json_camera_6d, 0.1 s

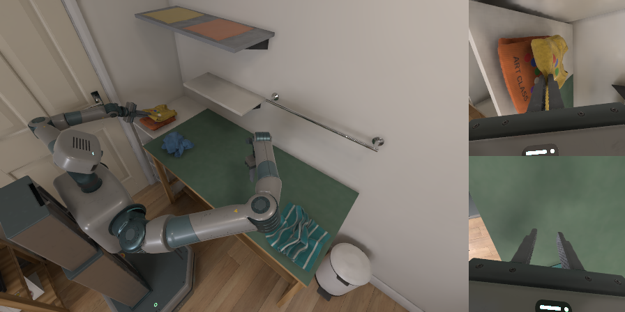R 114 109 1078, -1 68 73, 88 -34 33, 45. L -615 -296 1496, 54 -6 84, 36 -88 -30, 7. Base. Camera 995, 2 -68 -73
{"right": {"position": [0.114, 0.109, 1.078], "rotation": [-0.472, -0.648, 0.598, 0.882, -0.335, 0.332], "gripper": 0.045}, "left": {"position": [-0.615, -0.296, 1.496], "rotation": [-0.761, -0.462, 0.455, 0.360, -0.885, -0.297], "gripper": 0.007}, "base": [0.000, 0.000, 0.000]}

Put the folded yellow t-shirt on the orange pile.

{"right": {"position": [0.114, 0.109, 1.078], "rotation": [-0.472, -0.648, 0.598, 0.882, -0.336, 0.332], "gripper": 0.045}, "left": {"position": [-0.622, -0.288, 1.491], "rotation": [-0.761, -0.462, 0.456, 0.350, -0.884, -0.310], "gripper": 0.006}, "base": [0.000, 0.000, 0.000]}
